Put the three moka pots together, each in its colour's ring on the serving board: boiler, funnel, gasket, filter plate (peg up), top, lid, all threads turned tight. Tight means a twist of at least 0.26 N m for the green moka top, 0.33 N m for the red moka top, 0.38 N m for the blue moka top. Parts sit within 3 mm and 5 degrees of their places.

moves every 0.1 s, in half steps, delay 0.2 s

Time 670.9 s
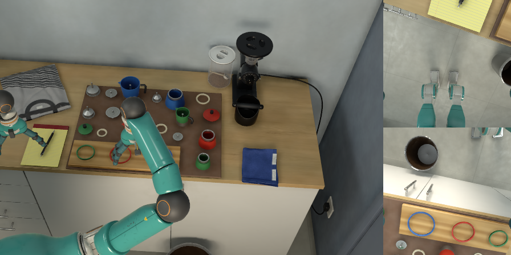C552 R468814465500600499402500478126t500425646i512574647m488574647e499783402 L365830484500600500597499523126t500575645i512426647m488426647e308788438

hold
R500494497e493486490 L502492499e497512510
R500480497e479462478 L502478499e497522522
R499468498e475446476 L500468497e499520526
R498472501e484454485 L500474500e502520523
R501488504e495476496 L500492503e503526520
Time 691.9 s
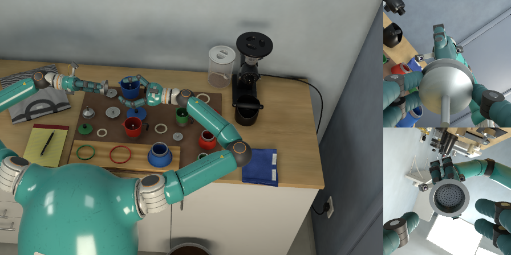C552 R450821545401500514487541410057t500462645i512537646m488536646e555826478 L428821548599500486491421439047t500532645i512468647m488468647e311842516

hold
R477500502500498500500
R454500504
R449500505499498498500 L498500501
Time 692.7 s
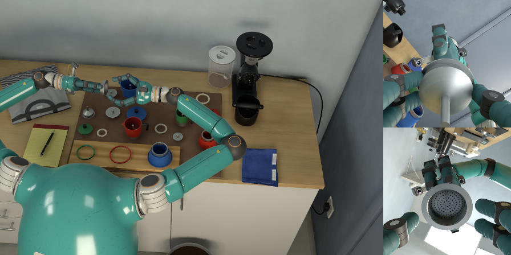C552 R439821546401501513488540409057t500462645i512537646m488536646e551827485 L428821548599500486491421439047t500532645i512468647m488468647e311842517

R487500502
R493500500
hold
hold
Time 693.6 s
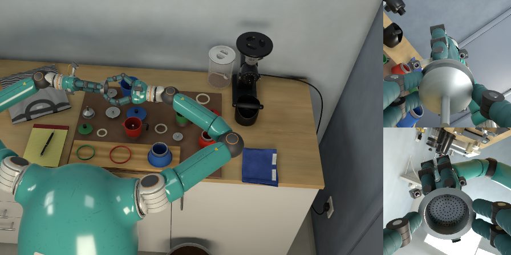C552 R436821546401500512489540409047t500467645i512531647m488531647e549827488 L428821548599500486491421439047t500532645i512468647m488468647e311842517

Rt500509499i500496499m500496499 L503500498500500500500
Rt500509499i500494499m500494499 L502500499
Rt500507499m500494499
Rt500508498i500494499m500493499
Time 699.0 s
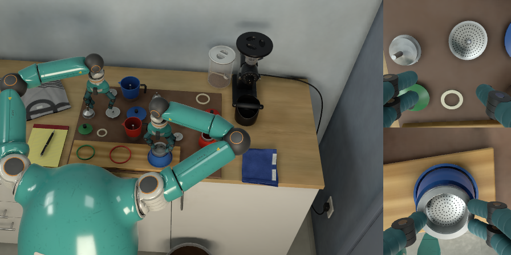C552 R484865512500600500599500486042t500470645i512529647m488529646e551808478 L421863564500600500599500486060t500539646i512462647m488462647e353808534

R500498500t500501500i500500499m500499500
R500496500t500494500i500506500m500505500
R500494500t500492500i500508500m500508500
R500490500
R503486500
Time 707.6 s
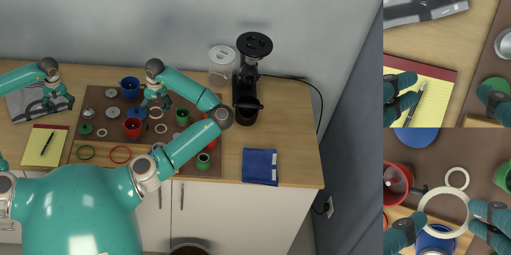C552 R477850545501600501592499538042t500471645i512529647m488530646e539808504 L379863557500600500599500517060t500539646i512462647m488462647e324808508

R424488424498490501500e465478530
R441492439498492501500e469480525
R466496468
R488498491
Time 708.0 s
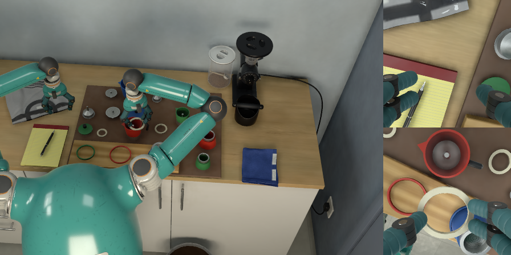C552 R459847526501600501589499546042t500471645i512529647m488530646e531804512 L379863557500600500599500517060t500539646i512462647m488462647e324808508

hold
R500500500498498501500
hold
hold
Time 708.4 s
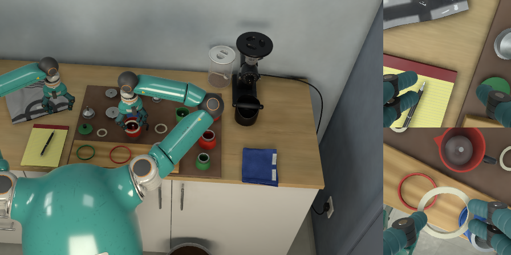C552 R457847524500600500589500546042t500471645i512529647m488530646e530804513 L380863557500600500599500517060t500539646i512462647m488462647e324808508

B500500499
B500500490
B500500475
B500500458
B500500445
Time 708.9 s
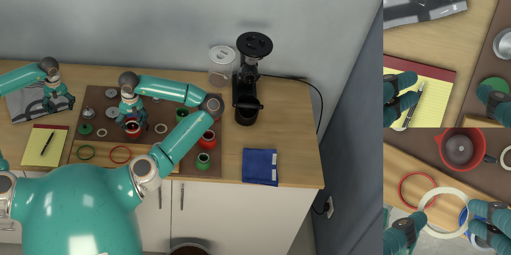C552 R458847524500600500589500546042t500471645i512529647m488530646e531804511 L381863558500600500599500516060t500539646i512462647m488462647e325808509

B500500438
B500500438
B500500444
B500500454
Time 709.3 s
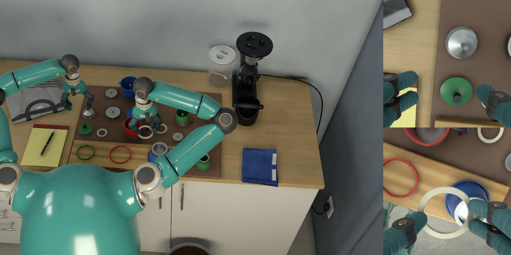C552 R475847516500600500596500529042t500471645i512529647m488530646e545804487 L405863563500600499600500498060t500539646i512462647m488462647e343808528

B500500469
B500500487
hold
hold
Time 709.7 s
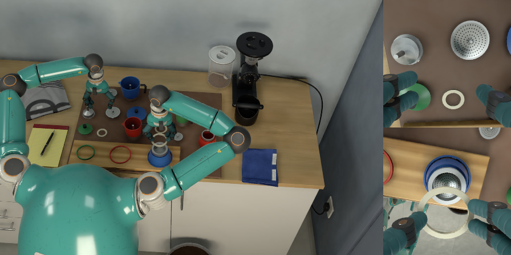C552 R486847508500600500599500517042t500471645i512529647m488530646e551804475 L422863564500600499599500485060t500539646i512462647m488462647e354808535

R497528510 B500500499
R496554518
R496558518
R495548514
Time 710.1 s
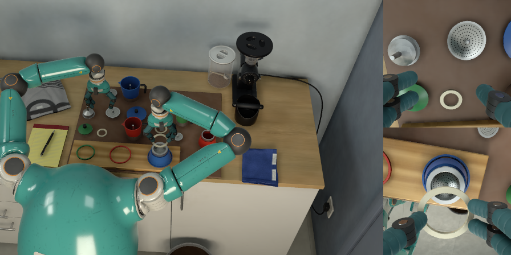C552 R485851510500600500599500517042t500471645i512529647m488530646e551806476 L422863564500600500599500485060t500539646i512462647m488462647e354808535

R496540508
R500532503
R500524500
R500516500
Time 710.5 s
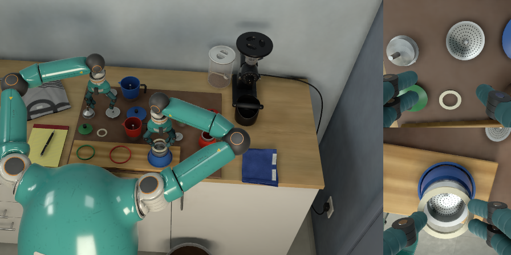C552 R484861512500600500599500517042t500471645i512529647m488530646e551810478 L422863564500600500599500485060t500539646i512462647m488462647e354808535

R500510500
hold
hold
R500498500500502500500i500496499 L518520521
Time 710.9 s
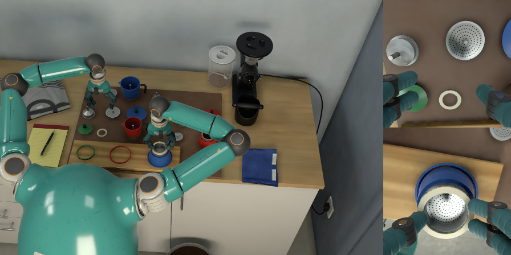C552 R484864512500600500599500517042t500471645i512529647m488529646e551810479 L422863564500600500599500485060t500539646i512462647m488462647e354808535

R500496500t500502499i500498499m500499499 L534538542
R501496502500502500500t500497500i500503500m500503500 L538546544
R501494502t500493500i500506500m500506500 L530542537
R500490500t500492501i500507501m500506501 L517526523
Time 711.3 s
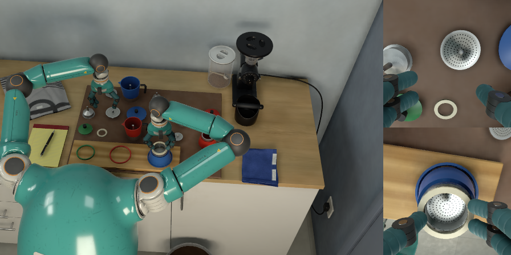C552 R484864512500600500599500516042t500471645i512529646m488529646e551810478 L425867568500600499599500485060t500539646i512462647m488462647e359811536

R503486500i500505500 L505508506503500500500
R520478503500498500500
R545470507t500499500m500501500
R578474515500498500500e523492441
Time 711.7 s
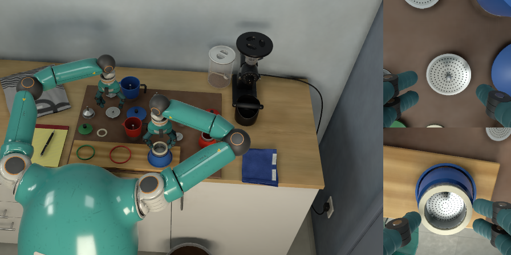C552 R485861513500600500599500516055t500463646i512535647m488535647e552809477 L429873574500600500599500485060t500539646i512462647m488462647e365815538

R604486520
R617496521
R617506521
R615516522500500497500
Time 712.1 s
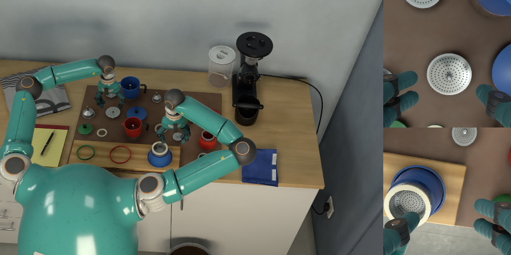C552 R500857516499600500599500517056t500463646i512536646m488536647e556809466 L429873574500600500599500485060t500539646i512462647m488462647e365815538

R611524523
R596526519
R574524513
R540514508
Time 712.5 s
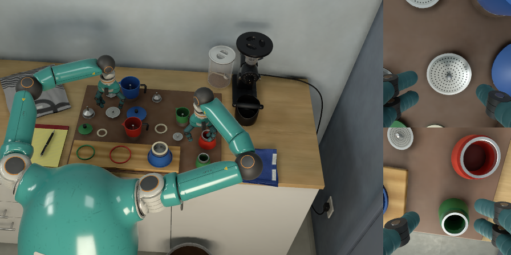C552 R526860521500600500599500517056t500463646i512536646m488536647e560811454 L429873574500600500599500485060t500539646i512462647m488462647e365815538

R512504503
hold
hold
hold
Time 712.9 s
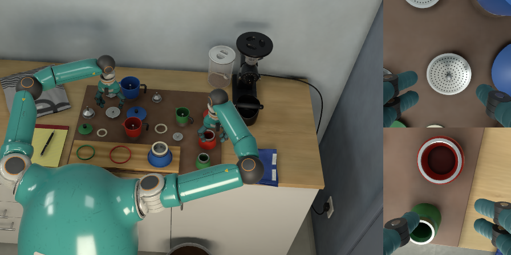C552 R536863523500600500599500517056t500463646i512536646m488536647e560811452 L429873574500600500599500485060t500539646i512462647m488462647e365815538

hold
R498500501
hold
R498500501
hold
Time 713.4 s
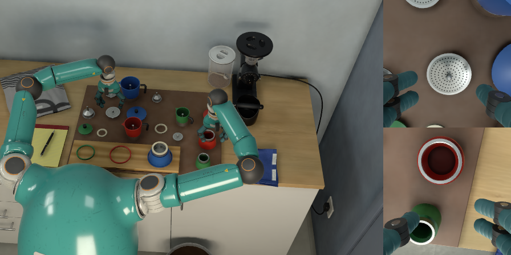C552 R536863523500600500599500517056t500463646i512536646m488536647e560811452 L429873574500600500599500485060t500539646i512462647m488462647e365815538

hold
L503518500
L503536500
R500500500 L502538499
L500528500499500498500
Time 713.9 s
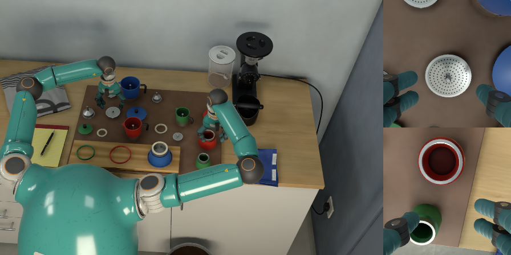C552 R536863523500600500599500517056t500463646i512536646m488536647e560811452 L430877574500600500599500485060t500539646i512462647m488462647e365817538

L500522500
L500514500
L500508500
hold
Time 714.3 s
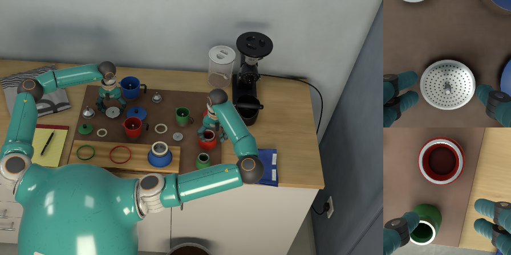C552 R536863523500600500599500517056t500463646i512536646m488536647e560811452 L430882574500600500599500485060t500539646i512462647m488462647e365819538

hold
hold
R480506470t500498500i500502500m500502500 L500498500500502500500t500492500i500508500m500508500
R460514442 Lt500488500i500512500m500512500
R457520435 Lt500488500i500512500m500512500
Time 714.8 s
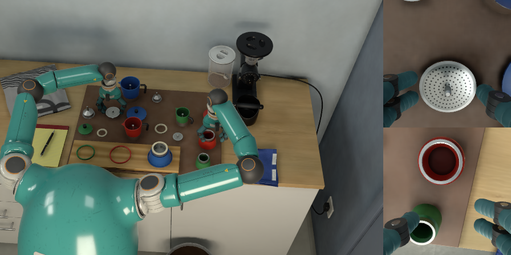C552 R536863523500600500599500517056t500463646i512536646m488536647e560811452 L430882574500600500599500485060t500539646i512462647m488462647e365819539

R463524443498500501500 Lt500499500i500500499m500500499
R478518467 Lt500496499i500503499m500504499
Lt500494498i500505498m500506498
Lt500491498i500508499m500508499
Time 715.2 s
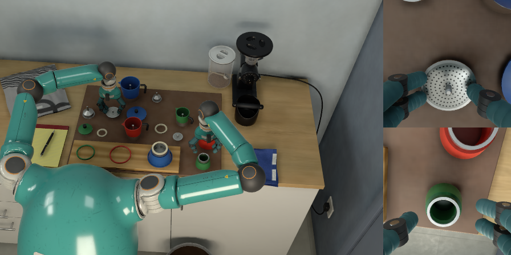C552 R527867510501600500599499517059t500461646i512538646m488537647e560810443 L430882574500600500599500484041t500529646i512471647m488471647e365819538

L500502500t500490498i500508499m500509499
hold
L502498499
L509470488
L519438476500498500500
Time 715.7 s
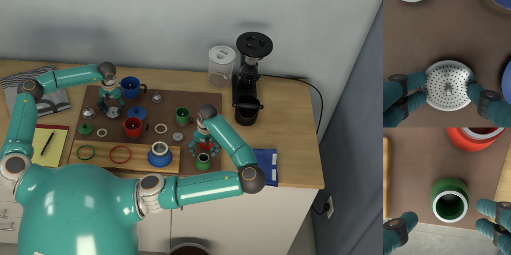C552 R526868509500600500599500517060t500461646i512538646m488537647e560809442 L430882574500600500599500484041t500529646i512471647m488471647e365819539

L535420457
L549418439
L558426430
L562434425e545452484
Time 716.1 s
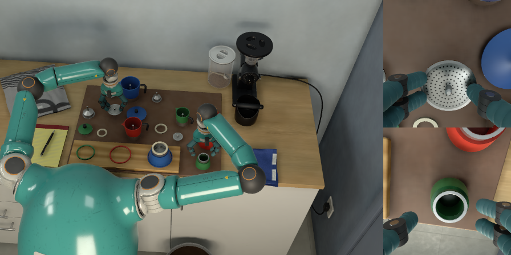C552 R526868509500600500599500517060t500461646i512538646m488537647e560810442 L436868566500600500599500485041t500529646i512471647m488471647e368811537

L565450420
L570464413
L572476412
L574476411501500502500
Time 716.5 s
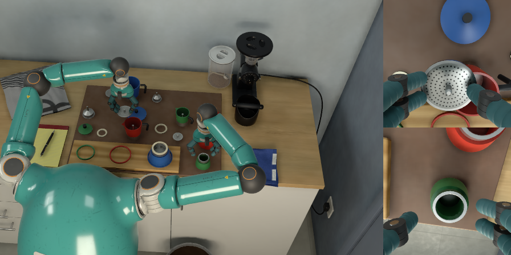C552 R526868509500600500599500517060t500461646i512538646m488537647e560809442 L450855549500600500599500485041t500529646i512471647m488471647e379803533

L572478410
L572478410
L572482412
L572484412
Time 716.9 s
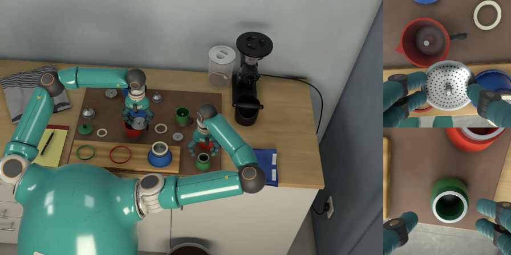C552 R526868509500600500599500517060t500461646i512538646m488537647e560809442 L464851532500600500599501485041t500529646i512471647m488471647e391799529

L563486424
L548490440
L526494468
L508498491
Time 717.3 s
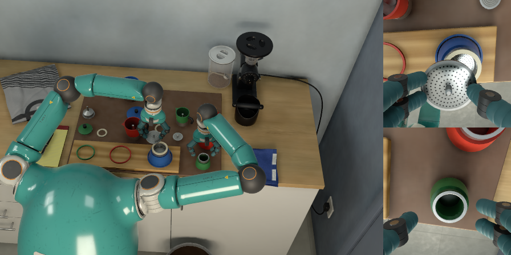C552 R527868509500600500599500517060t500461646i512538646m488537647e560809442 L481847512499600500599501485041t500529646i512472647m488471647e409796518

hold
hold
hold
hold
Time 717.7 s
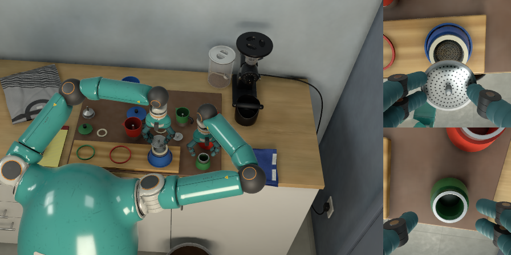C552 R526868509500600500599500517060t500461646i512538646m488537647e560809442 L483846509500600500599500485041t500529646i512472647m488471647e410796517

hold
R502500499
hold
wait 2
R503524500 L503526510
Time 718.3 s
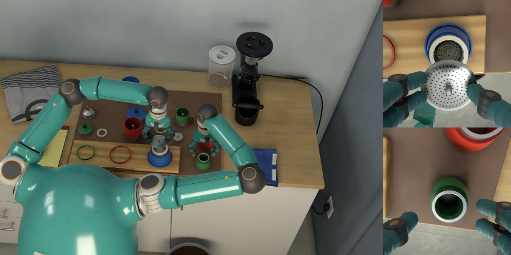C552 R527868509500600500599500517060t500461646i512538646m488537647e560809442 L483846509500600500599500485041t500529646i512472647m488471647e410796517

R504544499 L504552519
R503548500 L503558520
R500540500 L502550516
R500530500 L502540509
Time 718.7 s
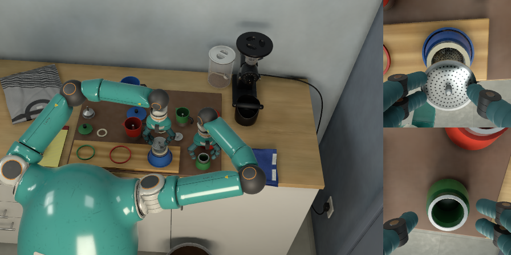C552 R527874509500600500599500517060t500461646i512538646m488537647e560810442 L484854512500600500599500485041t500529646i512472647m488471647e410799519

R500524500 L501530504
R500518500 L501522502
R500514500 L500518500
L500510500
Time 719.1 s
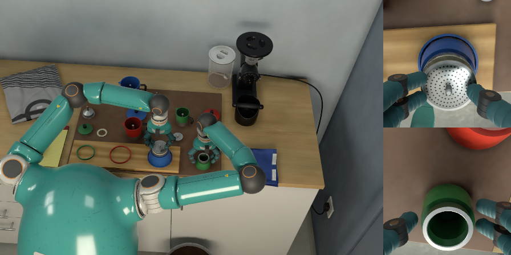C552 R527881509500600500599500517060t500461646i512538646m488537647e561810443 L484862514500600500599500485041t500529646i512472647m488471647e410803521

hold
hold
R502500499502502499500t500504500i500496500m500496500 L502502499
Rt500512500i500489500m500489500 L500500500498502501500t500495499i500504499m500505499
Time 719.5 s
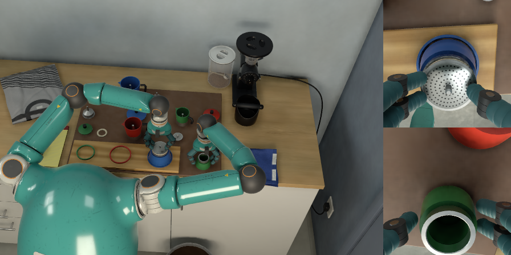C552 R527882509500600500599500517060t500461646i512538646m488537647e561811443 L484863514500600500599500485041t500529646i512471647m488471647e410804521

R500500500500502500500t500505500i500497500m500496500 L499498498t500502499i500498499m500498499
Rt500502500i500498500m500498500 L499494498500502500500t500508500i500493500m500493500
Rt500505499i500497500m500496499 L500490500t500509500i500492500m500492500
Rt500512497i500491498m500491498 L500486503t500507500i500494500m500494500
